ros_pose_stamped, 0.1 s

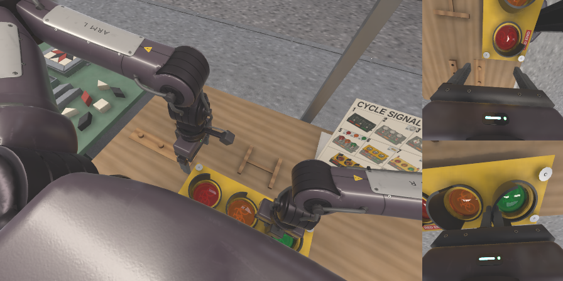R 269 -82 149, 0 0 -100, 0 -100 0, 4. L 319 189 262, 0 0 -100, -100 -1 0, 98. Base. Camera 117 33 745, 47 25 -85, 47 -88 0
right_pose: {position: {x: 0.2688, y: -0.0815, z: 0.1490}, orientation: {x: 1.000, y: -0.002, z: -0.002, w: 0.001}}
right_gripper: {position: 0.0045}
left_pose: {position: {x: 0.3185, y: 0.1895, z: 0.2624}, orientation: {x: -0.710, y: 0.705, z: -0.001, w: 0.001}}
left_gripper: {position: 0.0984}
base: {forward: 0.0000, left: 0.0000, turn_left: 0.000}

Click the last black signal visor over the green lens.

right_pose: {position: {x: 0.2692, y: -0.0805, z: 0.1476}, orientation: {x: 1.000, y: -0.002, z: -0.002, w: 0.001}}
right_gripper: {position: 0.0000}
left_pose: {position: {x: 0.3182, y: 0.1896, z: 0.2624}, orientation: {x: -0.710, y: 0.705, z: -0.001, w: 0.001}}
base: {forward: -0.0001, left: 0.0000, turn_left: 0.000}
